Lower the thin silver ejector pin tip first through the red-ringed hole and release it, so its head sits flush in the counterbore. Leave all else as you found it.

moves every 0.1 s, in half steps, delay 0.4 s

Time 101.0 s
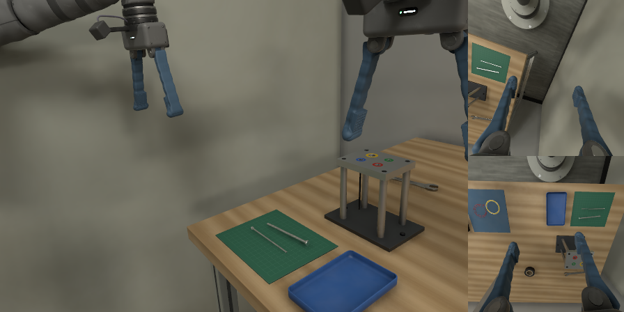C520 R547536346500600500432500573124e553482264 L455534423500600500432500573124e374486418

hold
L507504494
L518508486500502500496
L542520467500504500500
L568534445500506500494
L587546429500506500500
L596554423500506500500
L596558421500506500500e596538490
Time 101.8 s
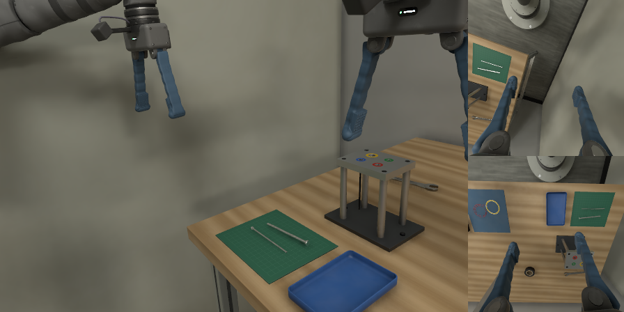C520 R547536346500600500432500573124e553482264 L457535422500600500432500573120e374487419

L594562423500506498495
L592568423500506498500
L591572426500506498497
L587576429500508498500
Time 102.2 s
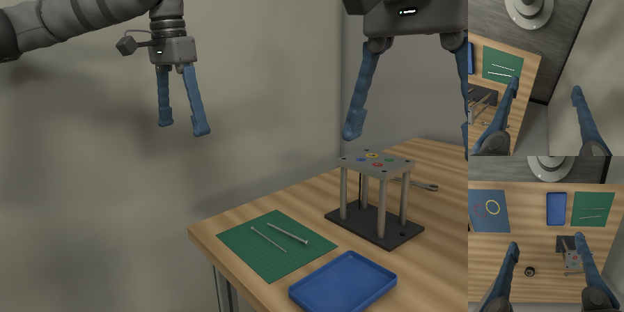C520 R547536346500600500432500573124e553482264 L471543410499600500435500576118e387489419

L586580431502508498500
L580588434502508498500e581564457
L577594437502506498500e576570451
L565598448500506498500
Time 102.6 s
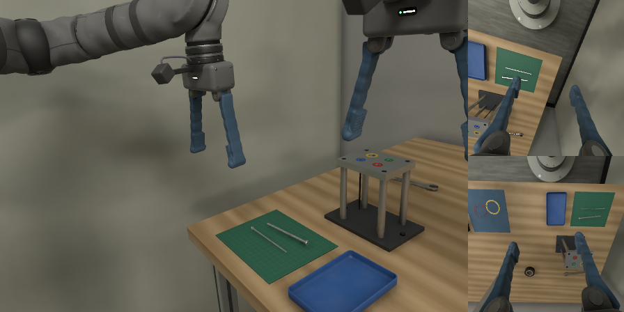C520 R547536346500600500432500573124e553482264 L487555397499600500438500578110e404497415

L551596459500506498500
L533582473502506498500
L518562486502506498500
L507538496
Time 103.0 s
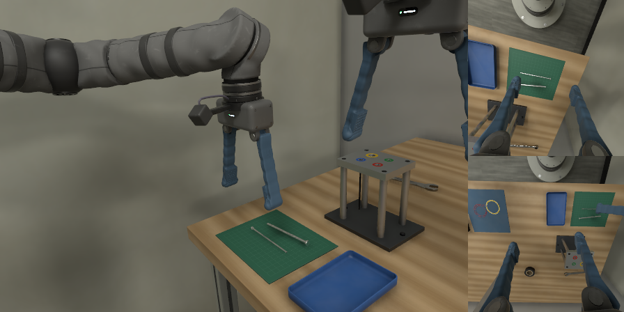C520 R547536346500600500432500573124e553482264 L501570386499600500441500581110e419507408

L502520502
hold
L500504500
hold
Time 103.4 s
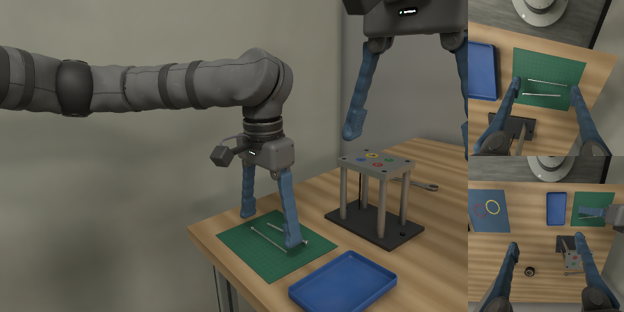C520 R547536346500600500432500573124e553482264 L507584381499600500444500583110e426516401

hold
hold
hold
L496502503
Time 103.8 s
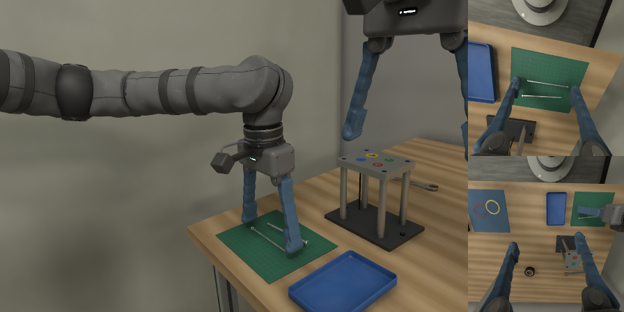C520 R547536346500600500432500573124e553482264 L507585381500600500444500583110e426518400

L493504506
L491506508500502500500
L495506505
L498508502
L500508500
L500508500
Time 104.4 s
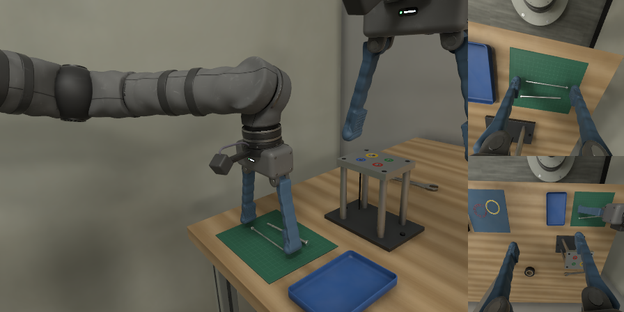C520 R547536346500600500432500573124e553482264 L506586382500600500445500583110e425518401

L500508500
L500510500
L500510500
L498510500
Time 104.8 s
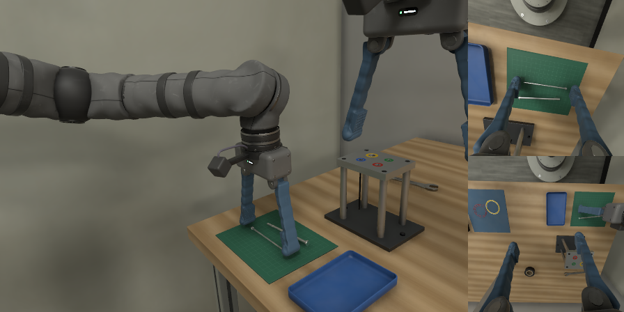C520 R547536346500600500432500573124e553482264 L506587382500600500445500584110e425519401

L500508500
L500510500
L500500500
hold
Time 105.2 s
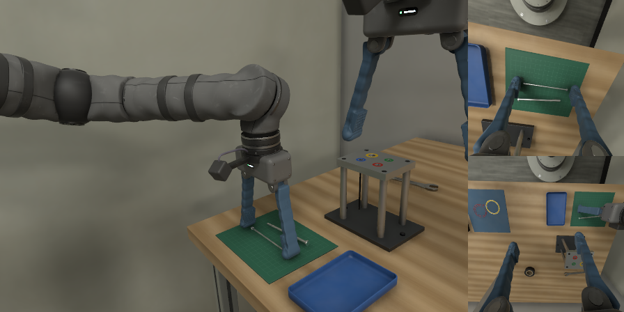C520 R547536346500600500432500573124e553482264 L506589382500600500445500584110e425519400

hold
hold
hold
hold
L500500500500500500486
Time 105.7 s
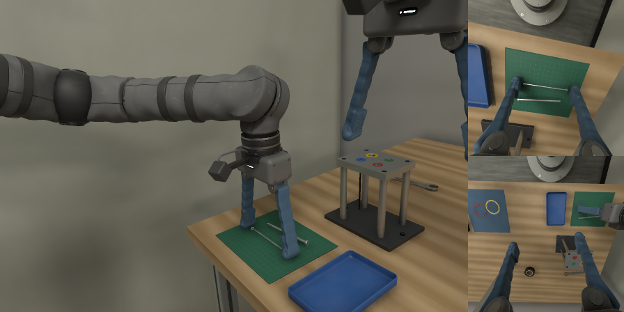C520 R547536346500600500432500573124e553482264 L506589382500600500445500584110e425520400

hold
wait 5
L494508499
L491510498
L489512494
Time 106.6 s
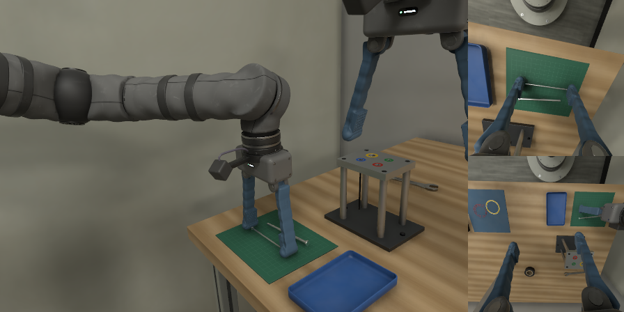C520 R547536346500600500432500573124e553482264 L506588382500600500445500584096e425519400

L489512494
hold
hold
hold
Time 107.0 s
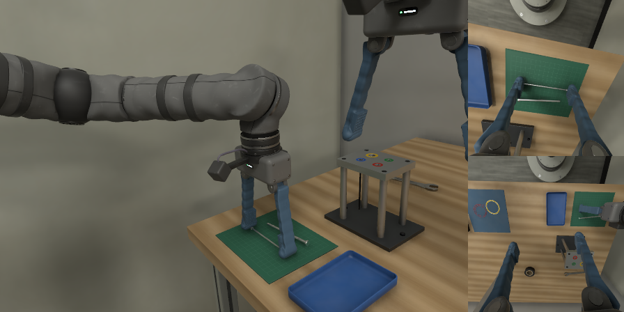C520 R547536346500600500432500573124e553482264 L505588382500600501445500583098e424519401

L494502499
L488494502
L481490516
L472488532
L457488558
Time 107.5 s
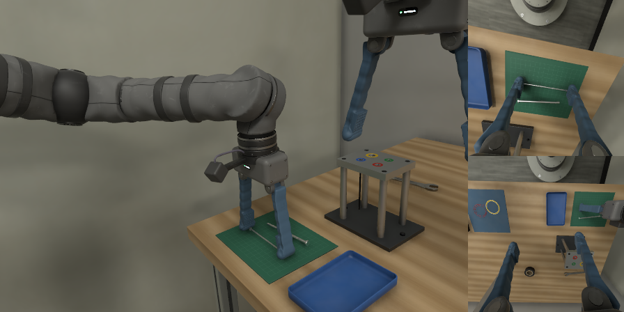C520 R547536346500600500432500573124e553482264 L505589381501600500445500584098e423520401

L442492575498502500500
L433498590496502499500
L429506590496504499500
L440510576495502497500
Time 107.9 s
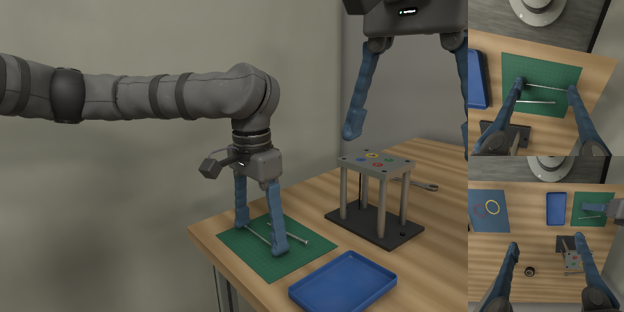C520 R547536346500600500432500573124e553482263 L501587384500600500445500584098e418518404

L455510557
L472510534
L484508520500500500512
L494506509
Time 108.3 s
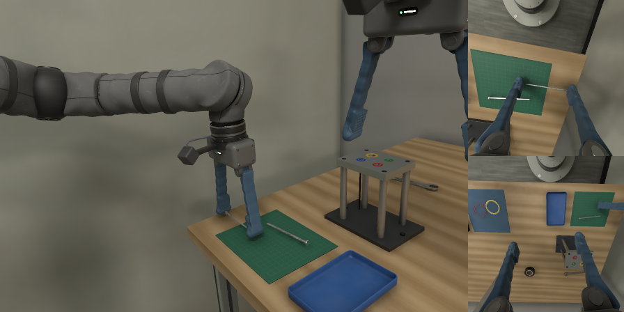C520 R547536346500600500432500573124e553482263 L490587399501600498446502584098e405518410

hold
hold
L500500500
hold
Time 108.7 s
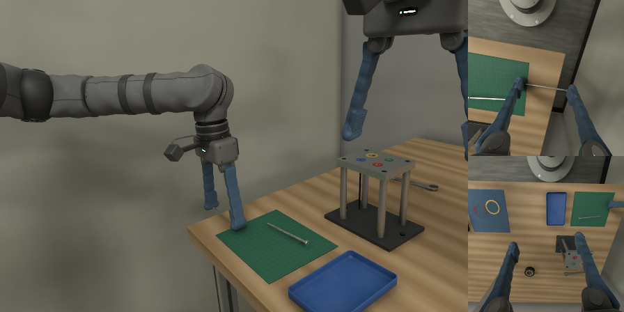C520 R547536346500600500432500573124e553482263 L485589405502600497447504584098e400518411

hold
L500488500
L500476500500502500494
L500474500500508498500
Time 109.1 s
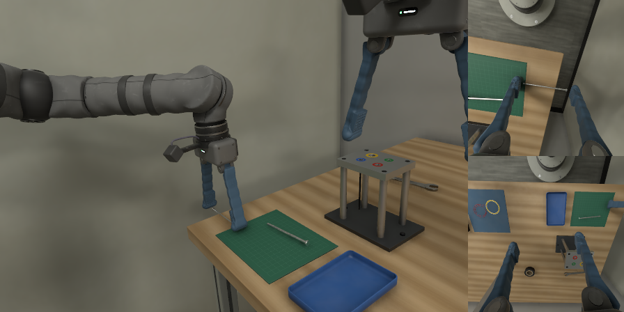C520 R547536346500600500432500573124e553482264 L485589406502600497447503584110e400518411

L498482502499518496482
L497488505499530494500
L496490509498538492472
L494490511498544490500
L493492514498546490487
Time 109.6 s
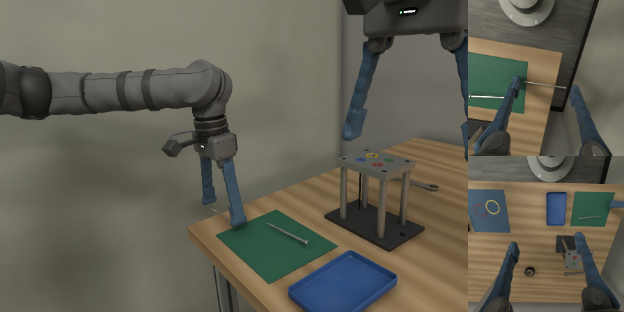C520 R547536346500600500432500573124e553482264 L485586406502600497448503585110e400517411

L493494514498546490500
L493496514500546490488
L491498514500546490500e479516496
L491498516500546490487
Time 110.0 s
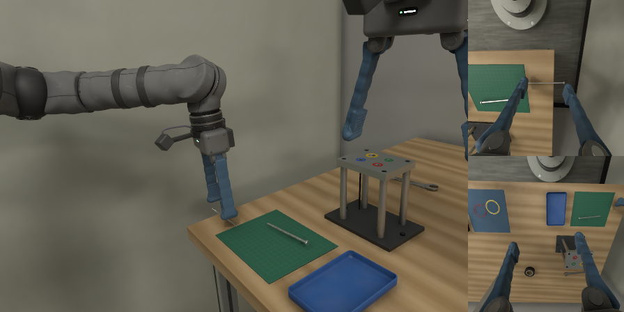C520 R547536346500600500432500573124e553482263 L484584407506600495470507595074e396517412

L493498514500546492500
L493500514500546492488
L493502514500548490500
L491502514498548490488
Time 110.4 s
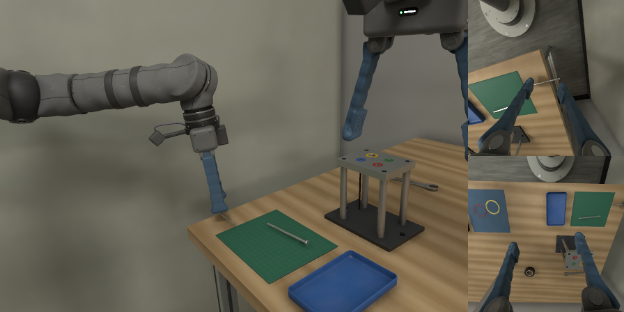C520 R547536346500600500432500573124e553482263 L483583409510599493494508600055e393519412

L491502514498546490500
L491502514498546490500
L491506514500546490500
L493508514500546490500
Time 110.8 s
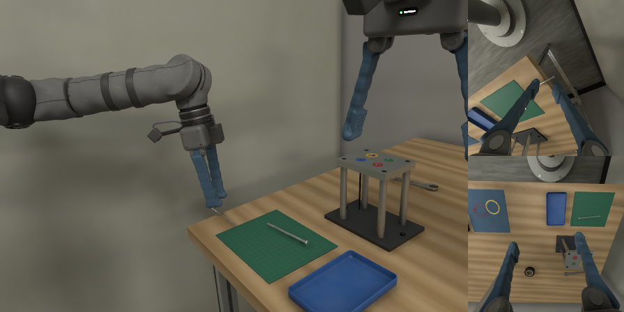C520 R547536346500600500432500573124e553482263 L481583412513598489527507596024e389521411

L494510511500546490500
L494512509500546490500
L495512507500548490500
L497512505500546492500
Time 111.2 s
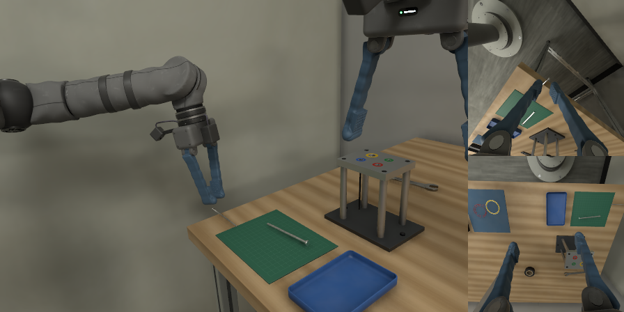C520 R547536346500600500432500573124e553482263 L480584415515597484553506585018e387523411

L498510502498540492500
L498508500499530494500
L498504500
hold
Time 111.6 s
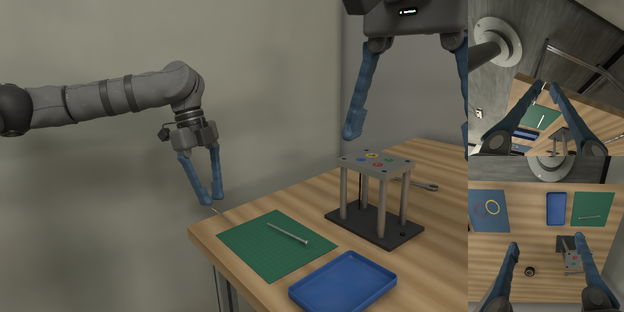C520 R547536346500600500432500573124e553482264 L479586416516596479574502567018e388524410

L500500500502502500500
L500500500
hold
L500502500
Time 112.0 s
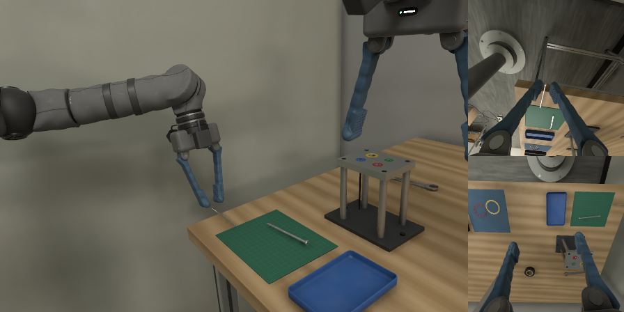C520 R547536346500600500432500573124e553482264 L479587417515596476585500553018e388525409

L500506500
L500514500
L502520500500502500500
L502524500
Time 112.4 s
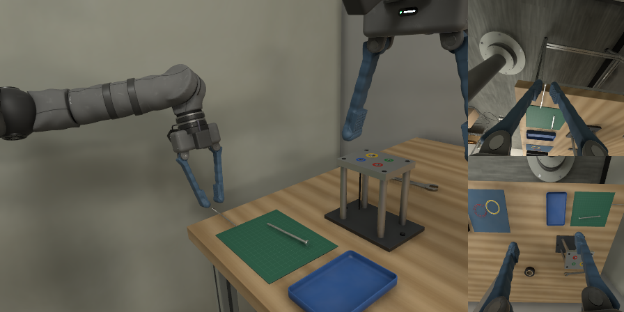C520 R547536346500600500432500573124e553482264 L479587417515596476585500553018e388525409

L502520500
L500514500
L500508500
hold
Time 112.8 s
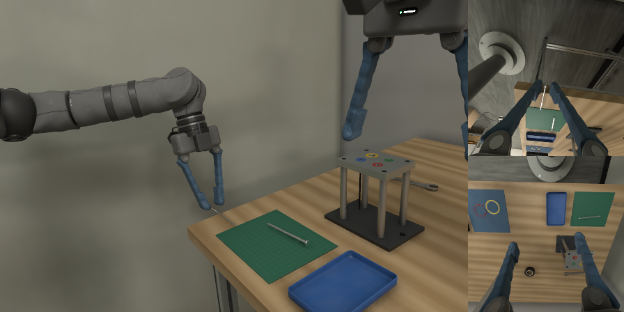C520 R547536346500600500432500573124e553482264 L479589417515596476585500552018e389527409

hold
L500500500500500500483
hold
hold
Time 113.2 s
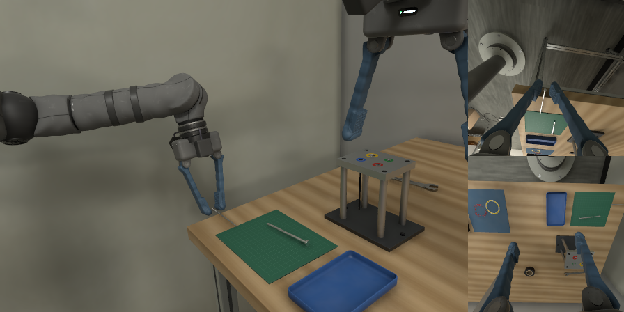C520 R547536346500600500432500573124e553482264 L479591417515596476585500552018e389528408

hold
hold
hold
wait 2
R507500494 L500488500506504499500
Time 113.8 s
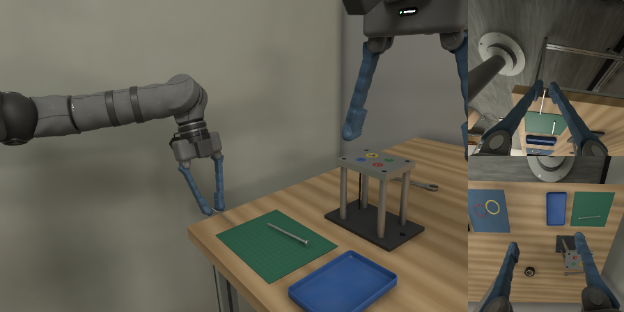C520 R547536346500600500432500573124e553482264 L479592416515596476585500552005e389528408

R513500485 L502474502514508497500
R528500470 L506446501526516497500
R540500457 L514422497532522495500
R551500449 L523408495538524494500
R552500446 L531404491540526496500
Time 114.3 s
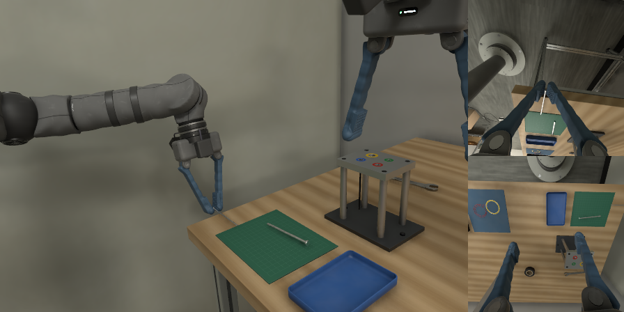C520 R548536346500600500432500573124e553482263 L479591416515596477586499552004e389528408

R554500446 L540406487540526494500
R554500446 L545410482540526494500
R549500449 L551414481540526494500
R542500455 L557418478540526496500e555476501
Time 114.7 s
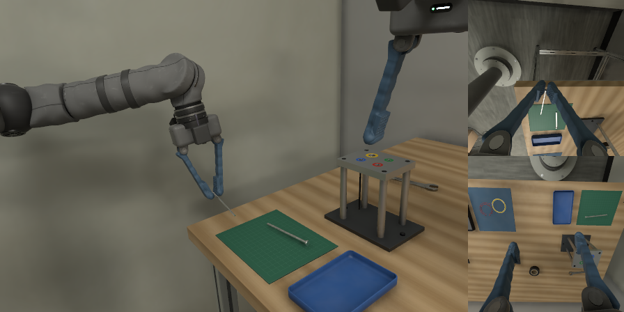C520 R554536340500600500432500573124e555482257 L481580416516598492591488541004e388523411

R532500467 L563420477540526496500
R522500477 L566424474540526494500
R512500489 L570426473540524494500
L573430470540526494500
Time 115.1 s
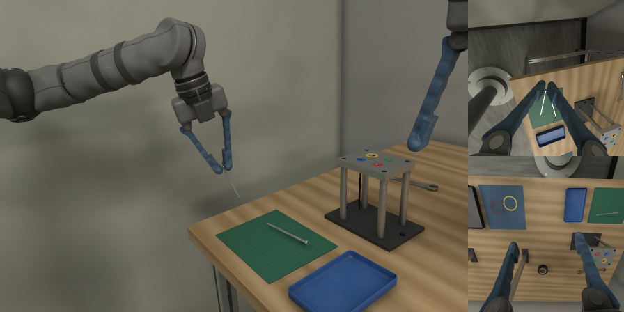C520 R564536329500600500432500573124e556483246 L489562413521596516595476519004e395516413

L575434470540526494500
L577438469542526493500
L581440467541526491500
L582444464541526491500
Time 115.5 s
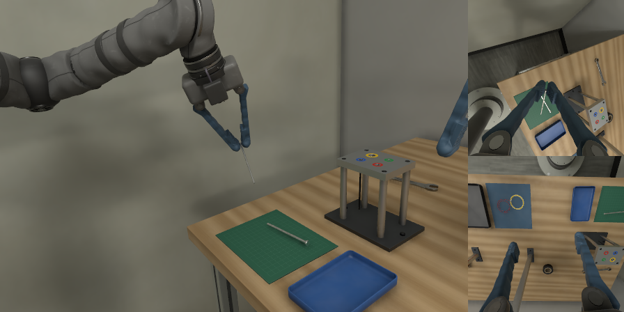C520 R567536326500600500432500573124e556483243 L501549409528590534596471498004e407511411

L584448464539526492500
L586452464540526494500
L590454463540526494500
L590460461542526493500
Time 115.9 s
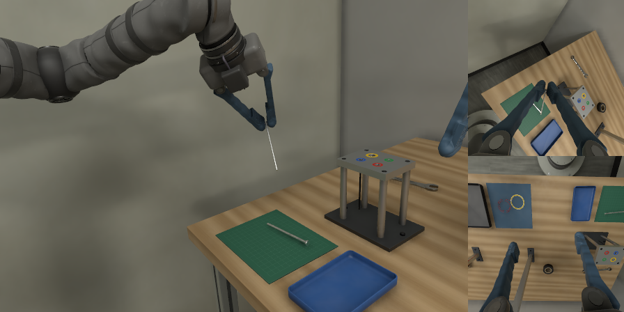C520 R567536326500600500432500573124e556483244 L512539404536580548593470479004e416509408

L591466458541526491500
L593474458541528491500
L593484458539528492500
L591496458539528492500
